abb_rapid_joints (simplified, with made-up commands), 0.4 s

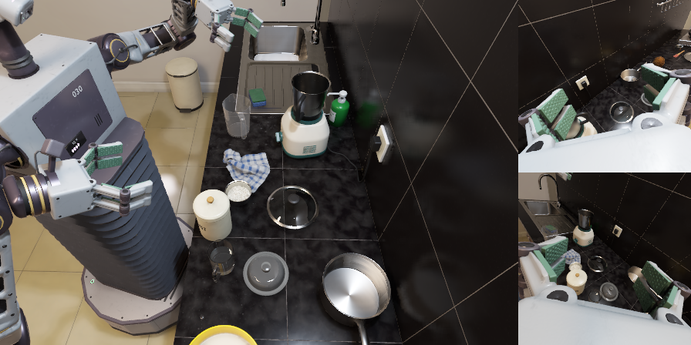R joints 30 42 15 138 -87 85 1, 433 -189 496, 52 78 -36, 83 -55 1, 112. L joints 20 71 22 138 -102 70 33, 493 288 531, 87 -35 -35, -33 -94 10, 112. Torso joints 386. Camera 771 -491 959, -19 61 -77, 96 29 -1
T_ROB_R: MoveAbsJ [29.7,41.9,15.0,138.4,-87.1,85.2,0.6], v10, fine, tool0;
T_ROB_R: g_MoveTo 111.9;
T_ROB_L: MoveAbsJ [20.4,71.0,22.0,138.3,-102.3,70.2,33.4], v10, fine, tool0;
T_ROB_L: g_MoveTo 112.0;
Set_torso [385.5];

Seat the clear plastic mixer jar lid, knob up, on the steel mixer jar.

T_ROB_R: MoveAbsJ [29.6,41.8,15.0,138.4,-87.1,85.2,0.5], v10, fine, tool0;
T_ROB_L: MoveAbsJ [28.1,71.7,2.8,133.6,-103.5,60.9,27.6], v200, fine, tool0;
